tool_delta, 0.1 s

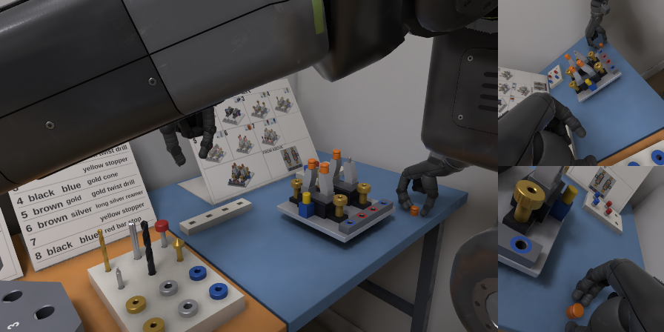R 370 405 751, 0 100 0, -49 0 87, 26, tips 15 26 124, 24 67 125, 6 67 125, -10 40 66, -22 39 59. L -95 174 523, -1 100 0, -73 -1 -68, 14, tips 15 -26 124, 15 -67 126, 6 -43 74, -10 -40 66, -21 -39 59. Base. Camera 425, -2 36 93, 100 4 0

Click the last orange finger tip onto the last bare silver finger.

R501501504500500500499t500500500l500500500 L500500500500500500500t500501500i499501500m500500500r500500500l501501499 B500500500
